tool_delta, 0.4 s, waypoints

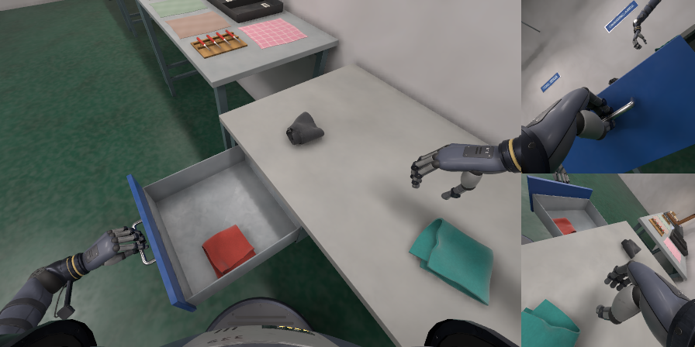R 389 434 272, 4 100 -3, -81 5 59, 44, tips 15 17 124, 21 76 125, 4 76 125, -13 77 122, -28 78 109. L -346 665 216, 65 64 40, -53 77 -36, 0, tips 15 -41 124, 23 -51 124, 5 -50 123, -13 -53 121, -27 -58 109. Base. Head 0 54. Camera 1371, 0 81 59, 100 0 0

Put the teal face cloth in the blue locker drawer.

R510409511491500495501t500500500i500500500m500500500r500500500l500500500 L502497495500500500500t506462478i496517491m500505497r501504498l500501500 B500500500 E500499
